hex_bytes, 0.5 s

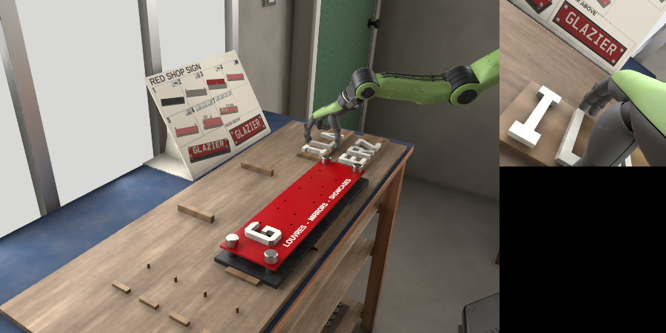R 230 539 1237, 0 100 0, -83 0 55, 81, tips 15 -1 124, 24 95 126, 7 95 125, -10 40 66. Base. Camera 579, 0 45 89, 100 -1 0

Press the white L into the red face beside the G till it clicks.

80080380680080080068F8008A680080177580180175C800800800800800800800
